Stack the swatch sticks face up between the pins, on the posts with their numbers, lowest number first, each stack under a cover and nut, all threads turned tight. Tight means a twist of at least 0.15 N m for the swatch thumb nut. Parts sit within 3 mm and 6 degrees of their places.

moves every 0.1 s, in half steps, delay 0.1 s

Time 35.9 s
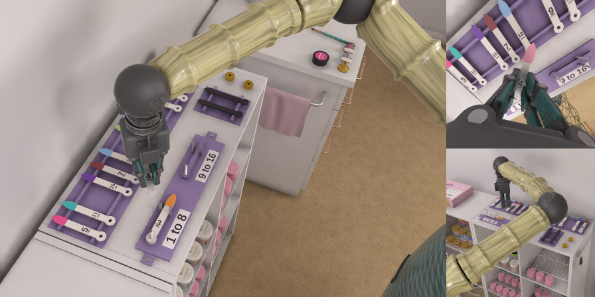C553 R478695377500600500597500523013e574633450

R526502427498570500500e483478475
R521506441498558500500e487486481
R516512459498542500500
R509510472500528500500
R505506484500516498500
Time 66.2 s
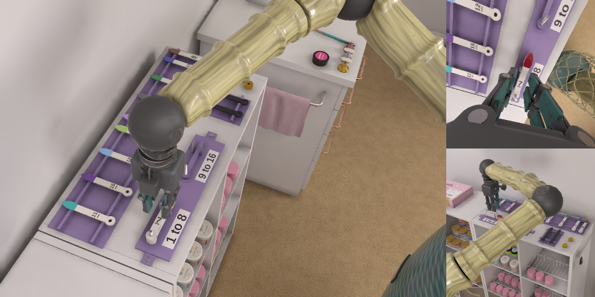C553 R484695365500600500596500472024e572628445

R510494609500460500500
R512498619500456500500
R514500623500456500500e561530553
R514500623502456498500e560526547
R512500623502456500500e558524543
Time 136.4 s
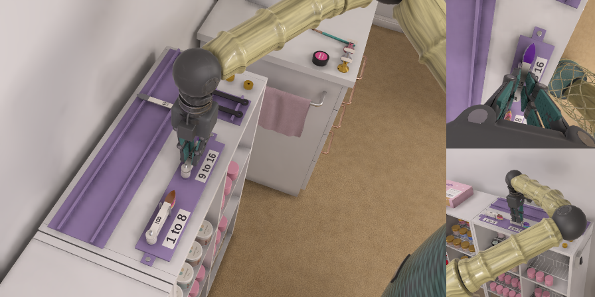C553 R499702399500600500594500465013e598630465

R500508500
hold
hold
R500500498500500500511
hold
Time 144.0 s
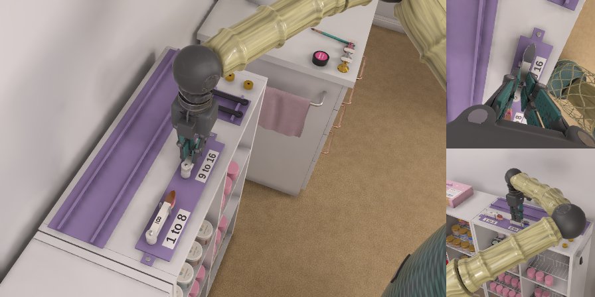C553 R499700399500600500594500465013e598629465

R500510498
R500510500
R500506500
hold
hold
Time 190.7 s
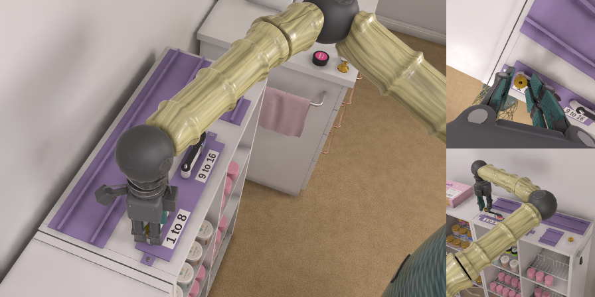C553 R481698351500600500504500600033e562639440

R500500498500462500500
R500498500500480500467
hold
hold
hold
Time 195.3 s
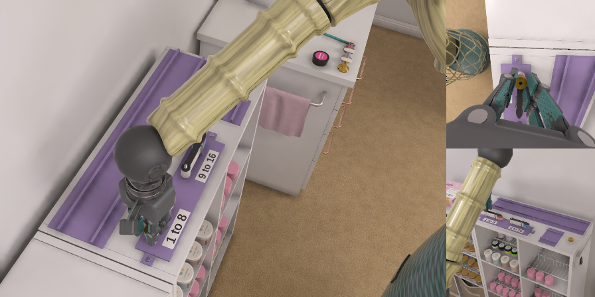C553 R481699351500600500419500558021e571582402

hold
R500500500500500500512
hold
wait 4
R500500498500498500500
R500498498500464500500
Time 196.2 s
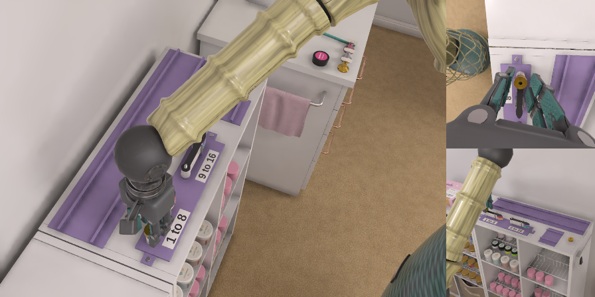C553 R481699351500600500419500558033e571582402

R500498500500420500500
R500500504498398500500
R500502502498392500500
R500502498500390500500
R500502498500390500500
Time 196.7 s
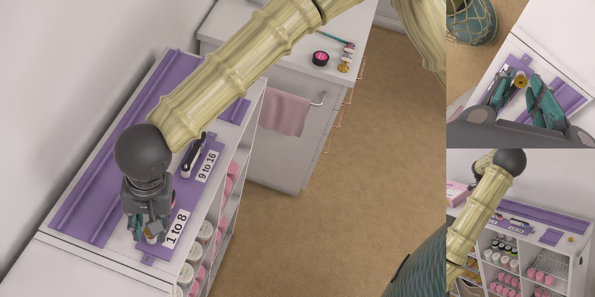C553 R481699351500600500400500492033e570592415

R500500500500390500500
R500500500498390500500
R500500498498392500500
R500502500500392502500
R500502500500392502500
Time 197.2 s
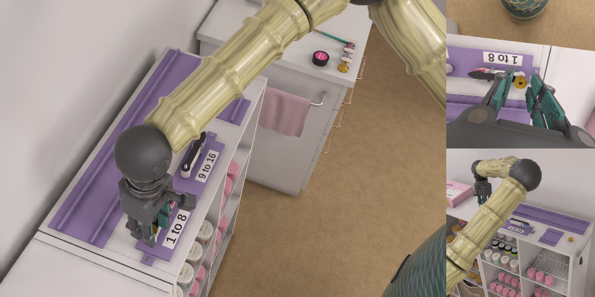C553 R481699351501600500457500410033e567606426

R502502500500394500500
R500500500500396500500
R500500498500396500500
R500500500500396500500
R500502500500396500500
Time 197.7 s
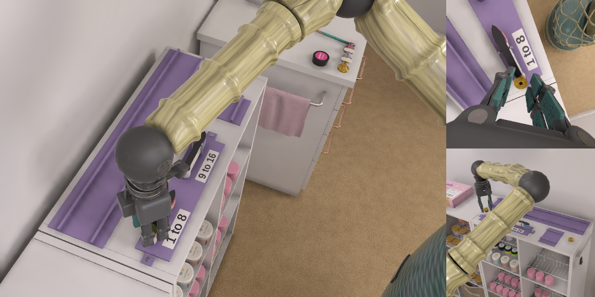C553 R481699351500600500554500416033e565618433

R500500498500396500500
R502502498500394498500
R500500498500396498500
R500502500500396500500
R500500500498396500500
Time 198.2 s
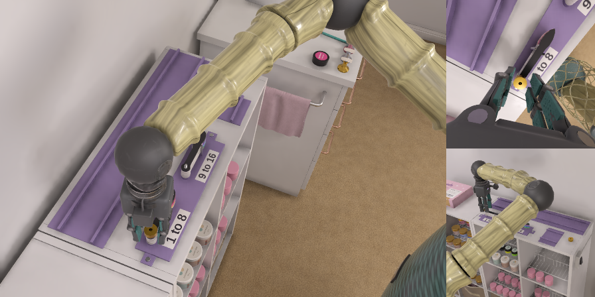C553 R481699351500600500600500499033e564628437

R500500500498396500500
R500500500500396500500
R502502500500396500500
R500500498500396500500
R500500500500396500500e496532506
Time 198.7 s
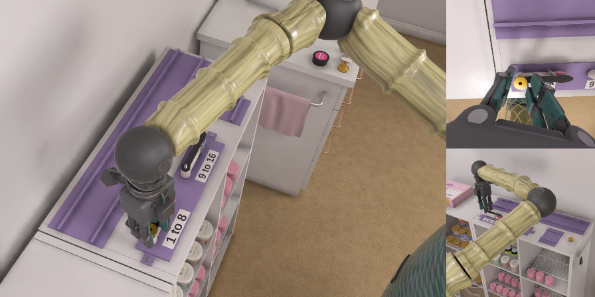C553 R481699351500600500555500583033e563636439

R500500500500398500500
R500502500500416500500
R500500498500438500500
R500500498500462500500
R500500500500482500467
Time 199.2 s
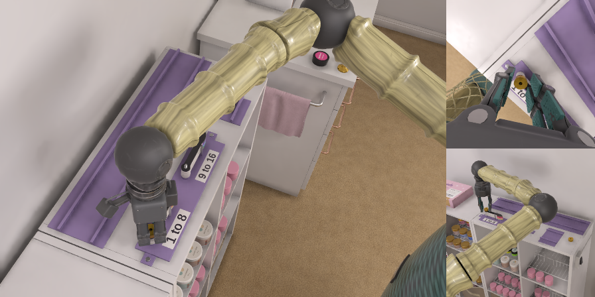C553 R481699351500600500475500597033e562642440

hold
hold
hold
hold
hold
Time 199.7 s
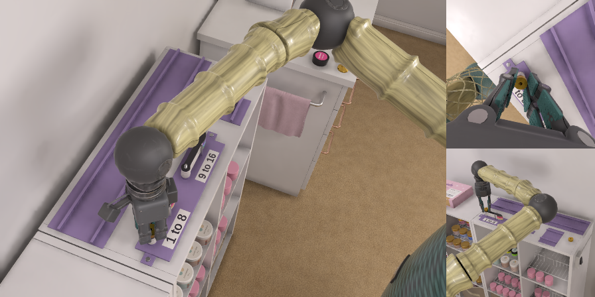C553 R481699351500600500468500595022e562643440

R502500500500542500500
R502500500500586500500
R502500500500600500500e502478496
R502500500502602500500
R500500500502602498500
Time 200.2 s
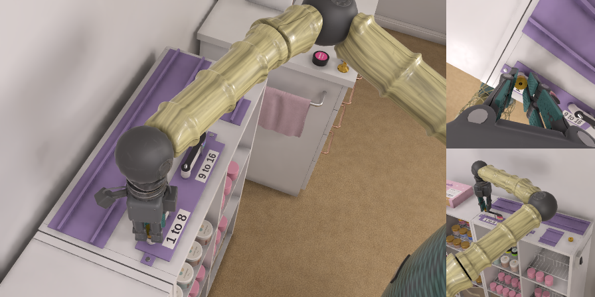C553 R481699351500600500517500598021e562639440

R500500500500602498500e502478494
R500500500500602500500
R500500500502602500500
R500500500502602500500
R500500500502602500500
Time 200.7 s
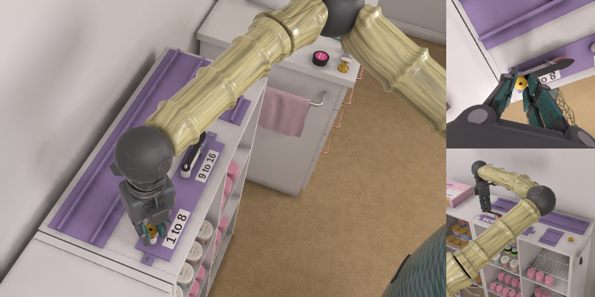C553 R481699351500600500591500542021e563632438

R500500500500602500500
R500500500500602500500e505472490
R500498500502602500500
R500498500502604498500
R500498500500606498500
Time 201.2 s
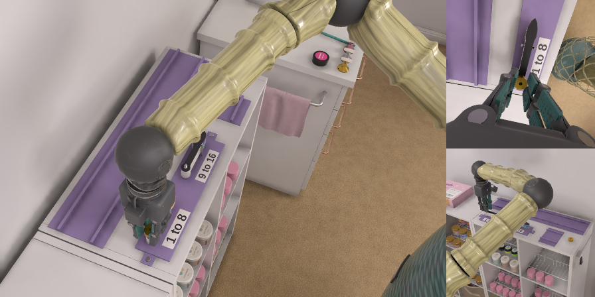C553 R481699351500600500586500448021e565623435

R500498500500606500500
R500498500502606500500
R500498500502606500500
R500498500502606500500
R500498500502606500500
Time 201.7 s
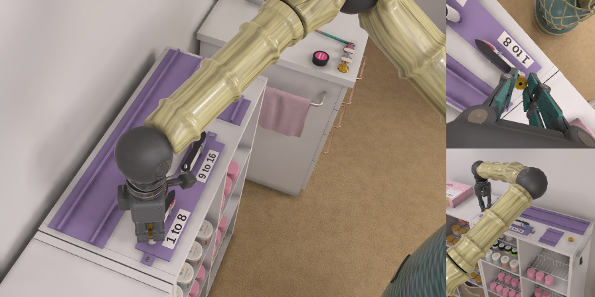C553 R481699351500600499502499400021e566612430

R500498500502600500500
R500498500502584498500
R500498500502568498500
R500498500502552500500
R500498500502542500500e503484488
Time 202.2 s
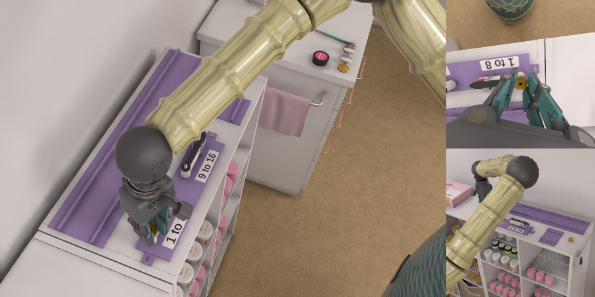C553 R481699351500600499426500433021e568601423

R500498500502536500500
R500498500500532500500
R500498500500532500500
R500498500502532500500
R500498500502532500500
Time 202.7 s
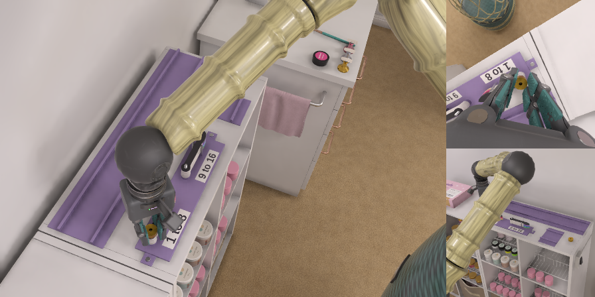C553 R481699351500600500407500463021e569597420

R500498500500532500500
R500498500500530500500
R500498500500530500500
R500498500500532500500
R500498500500532500500
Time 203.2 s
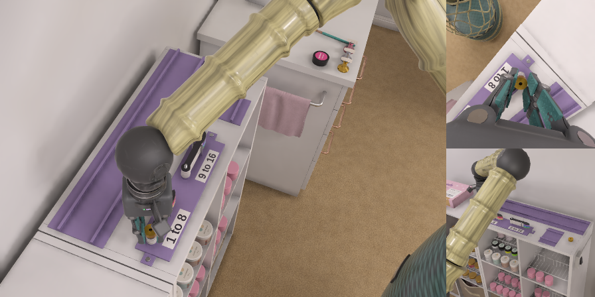C553 R481699351500600500400500492021e570593416

R500498500502532500500
R500498500502532500500
R500498500500532498500
R500498500500532498500
R500498500500532500500
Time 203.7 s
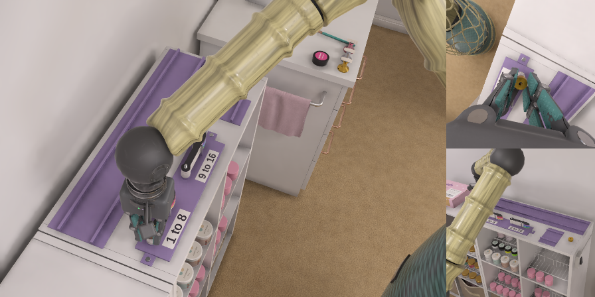C553 R481699351500600500403500522021e570589411

R500500500500498500500
hold
hold
hold
hold
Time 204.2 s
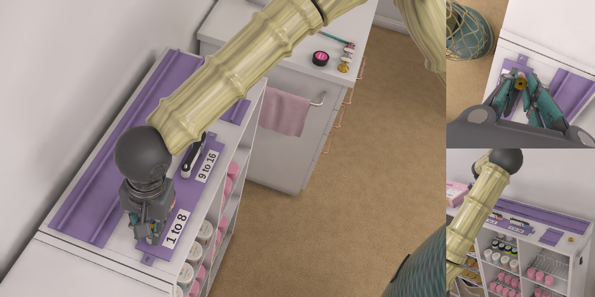C553 R481699351501600499404501528021e570588410

R500500500500504500500
R500500500500508500500
R500500500502512500500
R500500500502512500500
hold
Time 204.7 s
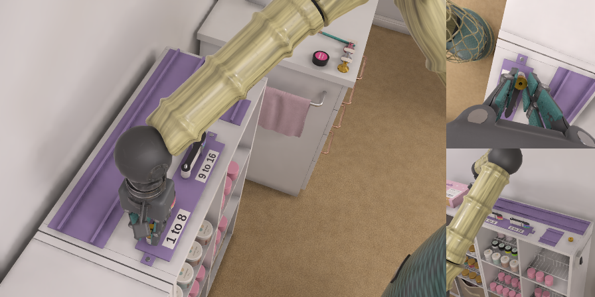C553 R481699351501600500405501532021e570587409

hold
R500500500500502500511
hold
hold
hold
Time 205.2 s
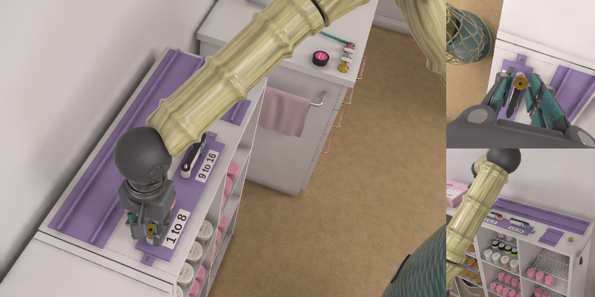C553 R481700351501600500406500535032e570587409

R500496498
R500488500
R502480502500498500506
R505476512500488500500
R509478526500472500500
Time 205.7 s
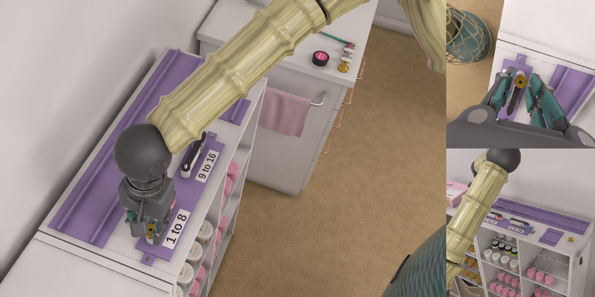C553 R481697351500600500406500535032e571586409

R514484545498454500500
R521490559498438500500
R524494571500424500500
R526498579500416500500
R528500582500414500500
